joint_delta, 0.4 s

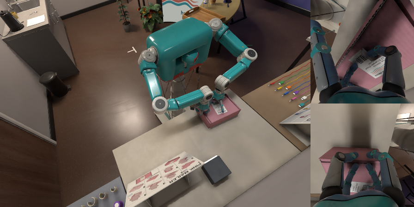R joints 64 31 -68 102 68 -90 -51, 404 -84 89, 1 1 -100, -64 77 0, 30, tips 0 -21 123, 22 0 123, 0 22 123, -22 0 123. L joints 65 27 -70 100 67 -90 -23, 399 54 85, 4 -1 -100, 27 96 0, 34, tips 0 24 111, 97 0 108, 0 -24 111, -96 0 108. Torso joints 471. Base. Camera 765 -564 1035, -53 21 -82, 51 85 -11

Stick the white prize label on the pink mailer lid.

R497495492489499502491499t500500500i500500500m500498499r483500505 L500501501499501501497489t500494500i500500500m500505500r500500500 B500500500
